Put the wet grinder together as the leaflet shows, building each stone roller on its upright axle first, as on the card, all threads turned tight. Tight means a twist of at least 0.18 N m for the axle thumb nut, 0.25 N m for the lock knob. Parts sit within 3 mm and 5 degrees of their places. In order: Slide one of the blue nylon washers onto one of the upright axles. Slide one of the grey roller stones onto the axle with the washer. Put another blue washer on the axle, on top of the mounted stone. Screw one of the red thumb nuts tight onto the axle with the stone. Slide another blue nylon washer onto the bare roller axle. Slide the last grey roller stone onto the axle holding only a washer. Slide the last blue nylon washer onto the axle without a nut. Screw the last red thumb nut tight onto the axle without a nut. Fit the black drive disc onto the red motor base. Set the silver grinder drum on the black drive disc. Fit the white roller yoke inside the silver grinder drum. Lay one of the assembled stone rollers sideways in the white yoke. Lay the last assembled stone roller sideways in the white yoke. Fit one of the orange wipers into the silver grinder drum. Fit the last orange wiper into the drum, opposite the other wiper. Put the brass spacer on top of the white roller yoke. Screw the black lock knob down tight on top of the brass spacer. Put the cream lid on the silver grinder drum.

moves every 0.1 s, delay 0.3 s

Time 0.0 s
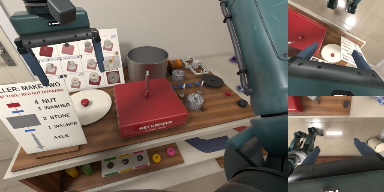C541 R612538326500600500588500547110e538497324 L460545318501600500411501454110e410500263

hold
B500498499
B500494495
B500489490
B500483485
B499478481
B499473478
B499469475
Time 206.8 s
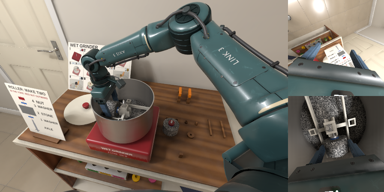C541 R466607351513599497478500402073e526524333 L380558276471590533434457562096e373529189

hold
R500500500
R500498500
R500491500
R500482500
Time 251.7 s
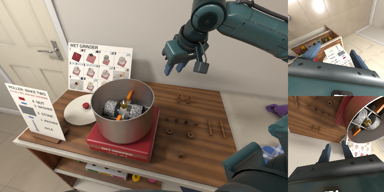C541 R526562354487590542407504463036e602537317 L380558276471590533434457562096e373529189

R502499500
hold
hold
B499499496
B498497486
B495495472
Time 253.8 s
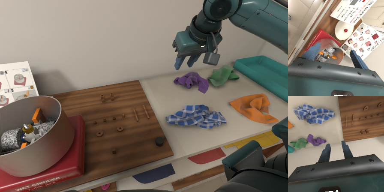C541 R532558354492590543404505472036e604536315 L380558276471590533434457562096e372529189

B503488453
B504485441
B505483433
B506482427
B505481424
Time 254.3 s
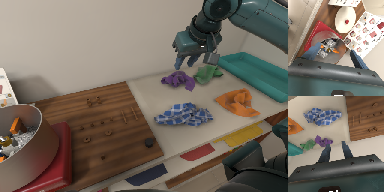C541 R533558354492590543404505472036e602536316 L380558276471590533434457562096e373529186

B505482425
B505483430
B505485439
B504487449
B503490461
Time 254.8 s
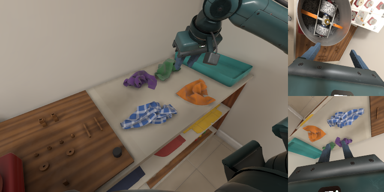C541 R533558354492590543404505472036e602536316 L380558276471590533434457562096e373529185

B501494476
B500498490
hold
hold
hold
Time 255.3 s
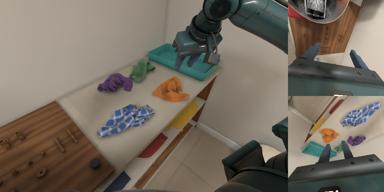C541 R532558354492590543404505472036e604536314 L380558276471590533434457562096e372529189

hold
hold
hold
L502503501500499499500
L507507504499498498500
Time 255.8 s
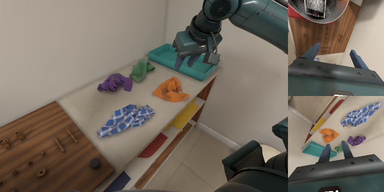C541 R533558354492590543404505472036e605536314 L380558276471590533434457562096e373529189

L516516509498495496500
L525525515498491494500
L533533519498488492500
L538538521497486491500
L541540522497484491500e500490548
L541541521497483491500e503493550
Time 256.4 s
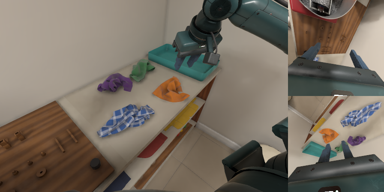C541 R533558354492590543404505472036e605536314 L386564279474592529428461557096e372527196

L542541520498481491500
L542541520498480491460
L541541519498479491460
L542541519499478491460
L542541518499476492468e517516547
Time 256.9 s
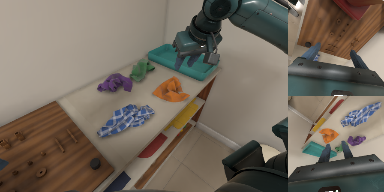C541 R533558354492590543404505472036e605536314 L407585290482597517409477534096e373523221

L542541517499475492500e520520545
L541541517499473493500e523524542
L541543516499471493500e525528539
L539544515498468493500
L535544514498466494500
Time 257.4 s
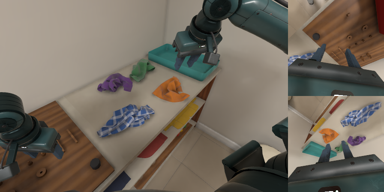C541 R533558354492590543404505472036e605536314 L429607300491599508401491495059e381532247

L528542510498467496500
L521536508498471497500
L512524505499479498500
L506513502500488498500
L501505501
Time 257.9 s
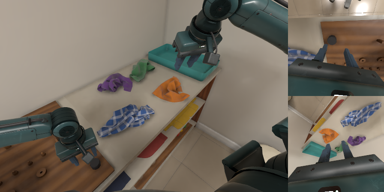C541 R533558354492590543404505472036e605536314 L448630307498600501419499441054e394548264

hold
L499500500
hold
hold
hold
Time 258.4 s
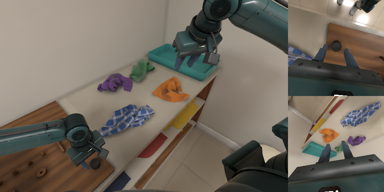C541 R533558354492590543404505472036e605536314 L451637309501600500433500426054e397554266

L500502500
L499505500
L499510500e503502502
L498513500500500501500
L499514500
L500513500
L500509500
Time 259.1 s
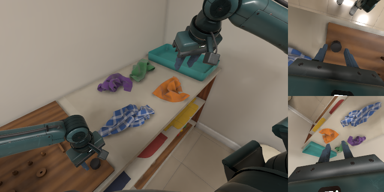C541 R533558354492590543404505472036e605536314 L451639309501600500433500426054e397555266

L500505500
hold
hold
L500500500500500500460
L500500500500500500460
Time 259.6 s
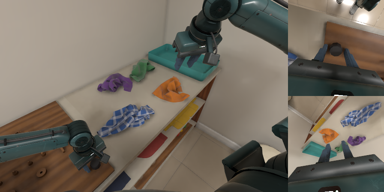C541 R533558354492590543404505472036e605536314 L451645309500600500433500426054e398558266

L500500500500500500460
L500500500500500500461
hold
hold
L500498500
